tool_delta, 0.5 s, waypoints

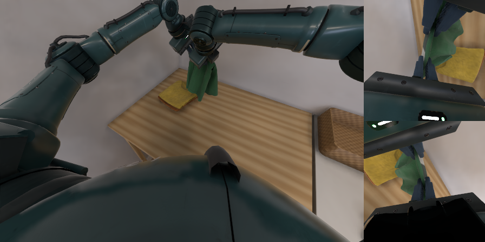R 100 242 494, 22 71 67, 68 -60 42, 7. L 60 245 555, 52 79 32, -67 61 -42, 7. Base. Head 14 53. Camera 1276, 0 79 61, 100 0 0

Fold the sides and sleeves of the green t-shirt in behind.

R550518542491513480498 L438492509516486486498 B500500500
